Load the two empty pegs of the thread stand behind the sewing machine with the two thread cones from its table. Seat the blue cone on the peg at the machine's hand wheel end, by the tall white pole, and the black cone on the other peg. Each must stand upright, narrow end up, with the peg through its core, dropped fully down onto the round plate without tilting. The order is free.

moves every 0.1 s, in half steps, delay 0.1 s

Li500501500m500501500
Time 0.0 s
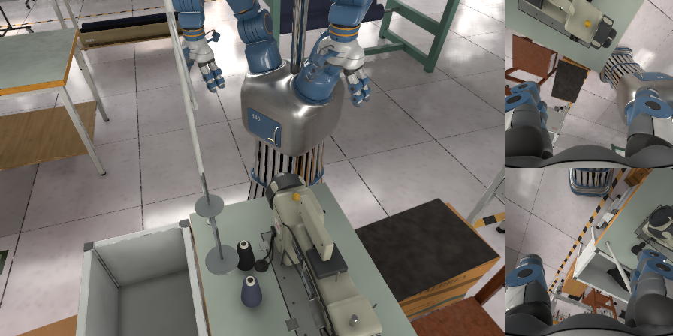C544 R457622474500600500573500432115t500428616i515570617m485570617e464557551 L545604427500600500427500569115t500572616i515429617m485429617e579550497

L490508494498502504500t500495500i500506500m500506500
L474524483492504507500t500488500i500512500m500512500
L454542469486508512500t500488500i500511500m500511500
L439556459484510516500t500490499i500511499m500511499
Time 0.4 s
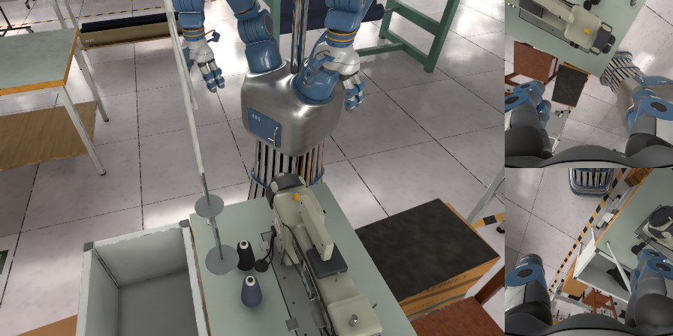C544 R457622474500600500573500432115t500428616i515570617m485570617e464557550 L540609423495600495430500571101t500563617i515440618m485440618e578551495

L434564457482508517500t500490499i500511499m500511499
L434568457483506519500t500489500i500511500m500511500
L436570456485504518500t500497500i500502500m500502500
L438574457484502516500t500489500i500508500m500508500
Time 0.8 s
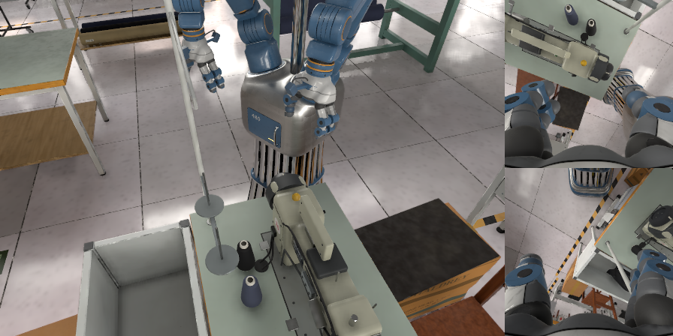C544 R457622474500600500573500432115t500428616i515570617m485570617e464557550 L525624414482597484433500575080t500552616i515450617m485450617e573553487

L439576459486500515500t500496500i500503500m500503500
L440576461486500515500t500493500i500506500m500506500
L441580462487496514500t500501500i500501500m500501500
L444582463487494514500t500501500i500499500m500499500
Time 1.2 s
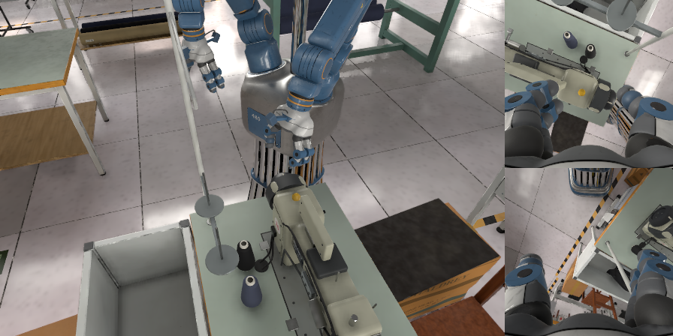C544 R457622474500600500573500432115t500428616i515570617m485570617e464557550 L512642405472592475433500574070t500547616i515454617m485454617e567557476

L445584465488492511500i500499500m500499500
L449586467488488511500i500499500m500499500
L452588470488484511500
L454590473490480510500
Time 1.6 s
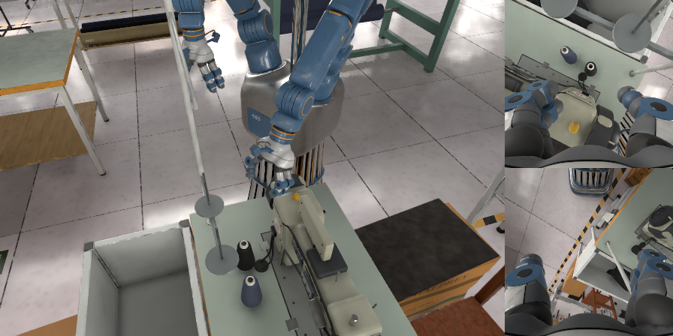C544 R456622474500600500573500432115t500428616i515570617m485570617e464557550 L500661397467587464427500568073t500548616i515453617m485453617e556565465

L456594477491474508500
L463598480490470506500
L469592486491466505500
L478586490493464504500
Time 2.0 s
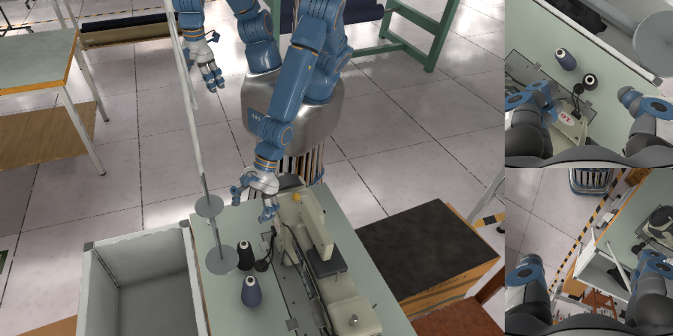C544 R456622474500600500573500432115t500428616i515570617m485570617e464557550 L492682393472583453414500551073t500548616i515453617m485453617e532576461

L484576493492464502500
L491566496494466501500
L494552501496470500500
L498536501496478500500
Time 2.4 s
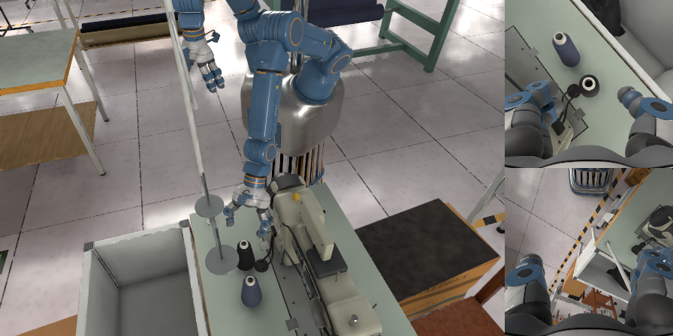C544 R456622474500600500573500432115t500428616i515570617m485570617e464557550 L489697392484581444404500528073t500548616i515453617m485453617e511589465

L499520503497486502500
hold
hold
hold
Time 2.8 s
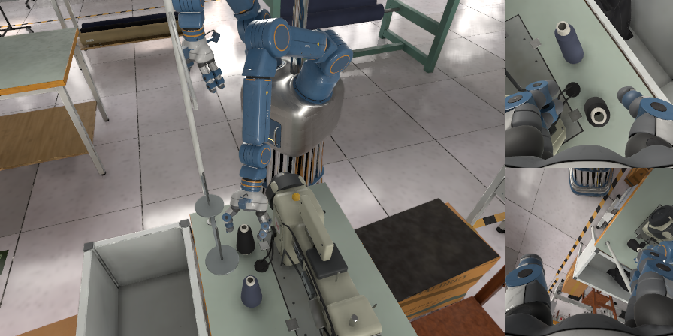C544 R456622474500600500573500432115t500428616i515570617m485570617e464557550 L489700392487580442402499522073t500548616i515453617m485453617e506592467

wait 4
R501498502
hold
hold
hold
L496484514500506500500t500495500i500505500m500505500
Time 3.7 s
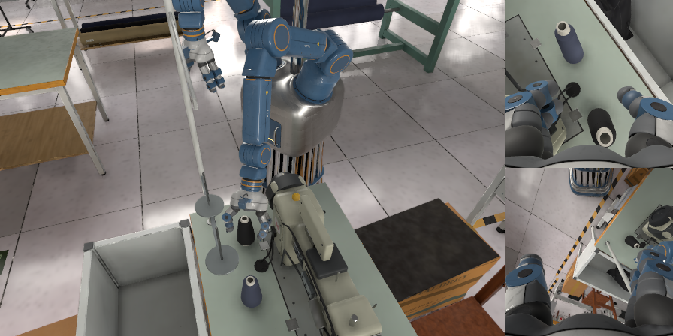C544 R457622474500600500573500432115t500428616i515570617m485570617e464557551 L489700392487580442402500522073t500548616i515453617m485453617e506592467

L492464530499510498500
L489448545497512499500t500498500i500502500m500502500
L486442556497514502500t500492499i500507499m500507499
L488440563495514503500t500498500i500502500m500502500e506442554
